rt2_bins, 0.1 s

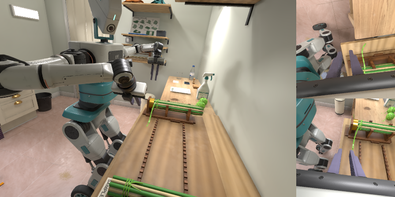R 335 -212 191, 1 71 -71, 100 -1 0, 24. L 340 282 194, 0 -31 -95, 100 -2 0, 24. Base. Camera 495 -810 467, -16 91 -38, 98 20 8

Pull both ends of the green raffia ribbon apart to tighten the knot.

1 128 128 128 128 128 128 207 128 128 128 128 128 128 208 128 128 128
